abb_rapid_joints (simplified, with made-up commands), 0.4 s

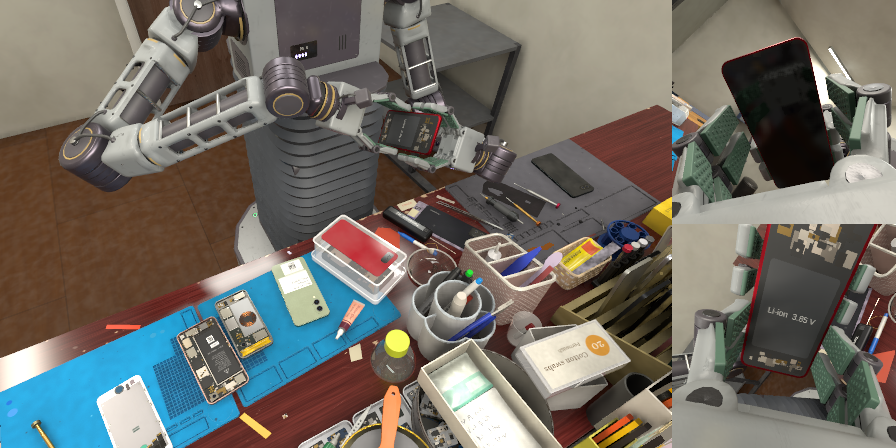R joints 44 53 -40 133 -88 57 45, 434 -10 1015, 15 85 -51, 41 -52 -75, 71. L joints 13 12 -15 102 -48 73 -15, 486 16 1026, -15 -85 51, -42 52 75, 86. Torso joints 247. Camera 999 -431 1505, -59 32 -74, 46 89 1
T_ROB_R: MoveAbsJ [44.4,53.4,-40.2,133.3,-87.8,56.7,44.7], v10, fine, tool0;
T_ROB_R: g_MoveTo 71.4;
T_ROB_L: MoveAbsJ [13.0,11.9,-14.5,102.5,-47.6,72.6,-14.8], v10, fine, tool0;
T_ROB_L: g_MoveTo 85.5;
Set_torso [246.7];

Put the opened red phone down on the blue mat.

T_ROB_R: MoveAbsJ [44.0,55.8,-38.0,133.3,-84.4,57.6,43.3], v30, fine, tool0;
T_ROB_R: g_MoveTo 61.8;
T_ROB_L: MoveAbsJ [12.6,12.1,-12.9,101.8,-47.3,74.4,-14.6], v20, fine, tool0;
T_ROB_L: g_MoveTo 90.5;
